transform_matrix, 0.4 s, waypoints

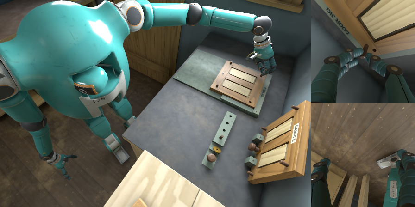R -34 -403 358, 23 4 -97, -78 61 -16, 126, tips 0 -75 146, 12 74 147, -12 74 147. L 549 649 932, 51 16 -85, -77 52 -37, 6, tips 0 11 148, 12 -8 147, -12 -17 147. Base. Camera 540 -124 1461, -39 39 -83, 72 70 -1
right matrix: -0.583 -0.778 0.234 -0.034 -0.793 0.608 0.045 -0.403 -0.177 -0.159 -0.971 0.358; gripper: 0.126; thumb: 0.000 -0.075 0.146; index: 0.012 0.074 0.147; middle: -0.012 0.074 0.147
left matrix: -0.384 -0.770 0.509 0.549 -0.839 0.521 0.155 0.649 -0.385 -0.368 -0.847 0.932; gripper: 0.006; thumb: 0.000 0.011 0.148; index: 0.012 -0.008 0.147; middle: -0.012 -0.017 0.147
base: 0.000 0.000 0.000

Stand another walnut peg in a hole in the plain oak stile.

right matrix: -0.583 -0.778 0.234 -0.034 -0.793 0.607 0.044 -0.403 -0.176 -0.160 -0.971 0.358
left matrix: -0.377 -0.775 0.507 0.546 -0.843 0.514 0.159 0.676 -0.384 -0.368 -0.847 0.924; gripper: 0.000; thumb: 0.000 0.003 0.146; index: 0.012 0.007 0.140
